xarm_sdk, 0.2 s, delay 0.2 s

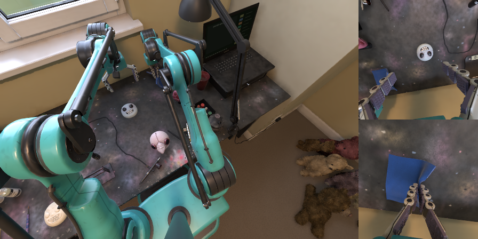R 707 -278 62, 0 0 -100, 6 100 0, 4. L 589 -69 210, 0 0 -100, 0 100 0, 116. Camera 30 -35 787, 40 -25 -88, -53 -85 0
right.set_servo_cartesian([706.9, -278.4, 61.5, -179.9, 0.1, 176.8])
right.set_gripper_position(29)
left.set_servo_cartesian([589.4, -69.3, 210.2, 179.9, -0.1, -180.0])
left.set_gripper_position(850)

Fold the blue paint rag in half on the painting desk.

right.set_servo_cartesian([704.3, -336.2, 60.8, -179.9, 0.0, 176.4])
right.set_gripper_position(21)
left.set_servo_cartesian([589.8, -69.3, 209.9, 179.9, 0.0, -180.0])
